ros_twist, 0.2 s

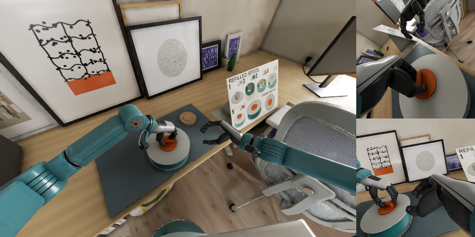R 430 -158 150, 16 82 -55, 98 -5 21, 34, tips 15 22 124, 21 71 126, 4 71 125. L 466 -4 93, 0 -1 -100, -40 92 -1, 26, tips 24 -26 124, 19 -69 125, 4 -66 124. Base. Camera 145 -10 583, 67 -9 -74, -13 -99 0

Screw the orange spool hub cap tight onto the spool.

right_twist: {linear: {x: 0.000, y: 0.000, z: 0.000}, angular: {x: 0.00, y: 0.00, z: 0.00}}
right_gripper: {position: 0.034}
right_thumb: {thumb_x: 0.000, thumb_y: 0.000, thumb_z: 0.000}
right_index: {index_x: 0.000, index_y: 0.000, index_z: 0.000}
right_middle: {middle_x: 0.000, middle_y: 0.000, middle_z: 0.000}
left_twist: {linear: {x: 0.004, y: 0.002, z: 0.003}, angular: {x: 0.01, y: 0.03, z: -0.76}}
left_gripper: {position: 0.012}
left_thumb: {thumb_x: 0.002, thumb_y: 0.005, thumb_z: 0.002}
left_index: {index_x: 0.000, index_y: 0.000, index_z: 0.000}
left_middle: {middle_x: 0.000, middle_y: 0.000, middle_z: 0.000}
cmd_vel: {linear: {x: 0.000, y: 0.000}, angular: {z: 0.00}}
